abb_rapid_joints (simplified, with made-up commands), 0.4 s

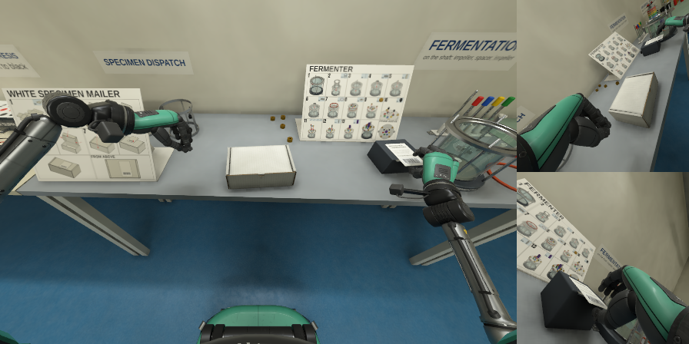R joints -6 29 19 104 -32 -17 62, 545 -512 907, 74 -33 -59, 54 -24 81, 31, tips 15 23 124, 21 70 125, 4 70 125, -13 71 122, -28 73 109. L joints 33 58 -15 117 79 -63 -7, 507 195 999, 16 -24 -96, -73 63 -28, 0, tips 14 -41 124, 21 -49 125, 4 -53 125, -12 -51 122, -27 -53 109. Torso joints 244. Base. Head 0 40. Camera 138 0 1295, 68 0 -73, 0 -100 0
T_ROB_R: MoveAbsJ [-5.9,29.1,18.7,104.5,-31.9,-16.9,62.4], v10, fine, tool0;
T_ROB_R: g_MoveTo 31.5;
T_ROB_R: Set_thumb [14.9,23.4,124.2];
T_ROB_R: Set_index [20.9,69.6,125.2];
T_ROB_R: Set_middle [4.1,70.2,125.1];
T_ROB_R: Set_ring [-12.6,70.5,121.5];
T_ROB_R: Set_little [-27.7,72.5,109.0];
T_ROB_L: MoveAbsJ [33.4,57.6,-15.3,116.5,79.4,-62.5,-6.5], v10, fine, tool0;
T_ROB_L: g_MoveTo 0.0;
T_ROB_L: Set_thumb [13.8,-40.7,124.3];
T_ROB_L: Set_index [21.5,-49.2,125.2];
T_ROB_L: Set_middle [4.0,-52.5,125.1];
T_ROB_L: Set_ring [-12.4,-51.0,121.7];
T_ROB_L: Set_little [-27.3,-52.6,109.5];
Set_torso [243.9];
Set_base [0.0,0.0,0.0];
Set_head [0.0,40.0];

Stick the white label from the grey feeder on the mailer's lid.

T_ROB_R: MoveAbsJ [-5.8,29.1,18.7,104.4,-32.0,-16.8,62.4], v10, fine, tool0;
T_ROB_R: g_MoveTo 16.7;
T_ROB_R: Set_thumb [15.0,30.9,124.2];
T_ROB_R: Set_index [20.9,60.9,125.3];
T_ROB_R: Set_middle [4.1,61.5,125.1];
T_ROB_R: Set_ring [-12.6,61.8,121.5];
T_ROB_R: Set_little [-27.7,63.7,109.0];
T_ROB_L: Set_thumb [14.8,-44.7,122.3];
T_ROB_L: Set_index [21.5,-50.2,125.2];
T_ROB_L: Set_ring [-12.4,-51.3,121.6];
T_ROB_L: Set_little [-27.4,-53.1,109.5];
